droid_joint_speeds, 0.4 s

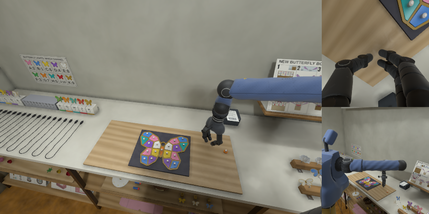R joints 95 71 -113 117 -73 -7 123, 587 -483 74, 0 0 -100, 98 21 0, 12, tips 0 -18 177, 15 17 178, -15 16 178. Torso joints 777. Head -17 38. Camera 138 -34 784, 75 -23 -62, -29 -96 0

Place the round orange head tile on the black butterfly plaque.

[-0.03, 0.39, 0.05, 0.06, -0.05, -0.05, 0.21, 0.92, 0.000, 0.000, 0.000, 0.000, 0.000, 0.000, 0.000, 0.000, 0.000, 0.000, 0.00, 0.00]
